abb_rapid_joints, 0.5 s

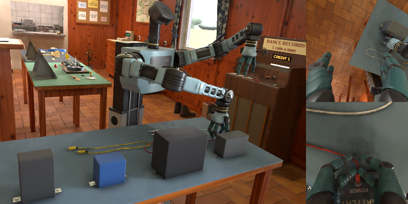R joints 88 3 -105 73 90 -75 10, 483 39 44, 3 -2 -100, 49 87 0, 18, tips 19 -18 131, 19 17 131, -19 9 129, -19 -8 128. L joints 113 49 -83 83 -77 116 -52, 486 279 359, 0 0 -100, 0 -100 0, 112, tips 19 66 131, 19 -66 131, -19 -66 131, -19 66 131. Torso joints 723. Base. Camera 926 -1155 571, -56 77 -29, 79 61 9
T_ROB_R: MoveAbsJ [87.7,3.2,-104.8,72.7,90.1,-75.2,9.7], vmax, fine, tool0;
T_ROB_R: g_MoveTo 18.3;
T_ROB_R: Set_thumb [18.6,-17.9,131.2];
T_ROB_R: Set_index [18.6,16.6,131.5];
T_ROB_R: Set_middle [-18.6,8.5,129.3];
T_ROB_R: Set_ring [-18.6,-8.0,128.4];
T_ROB_L: MoveAbsJ [113.0,48.9,-82.9,83.3,-76.7,115.7,-51.6], vmax, fine, tool0;
T_ROB_L: g_MoveTo 111.7;
T_ROB_L: Set_thumb [18.6,66.1,131.0];
T_ROB_L: Set_index [18.6,-66.1,131.0];
T_ROB_L: Set_middle [-18.6,-66.1,131.0];
T_ROB_L: Set_ring [-18.6,66.1,131.0];
Set_torso [722.9];
Set_base [0.0,0.0,0.0];

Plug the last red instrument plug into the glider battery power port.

T_ROB_R: MoveAbsJ [87.1,3.2,-104.3,69.0,90.6,-75.5,5.4], vmax, fine, tool0;
T_ROB_R: Set_index [18.6,16.7,131.4];
T_ROB_R: Set_middle [-18.6,-5.1,122.4];
T_ROB_R: Set_ring [-18.6,4.9,122.0];
T_ROB_L: MoveAbsJ [112.9,48.3,-83.1,82.5,-76.9,115.6,-51.8], vmax, fine, tool0;
Set_base [0.1,0.0,0.0];
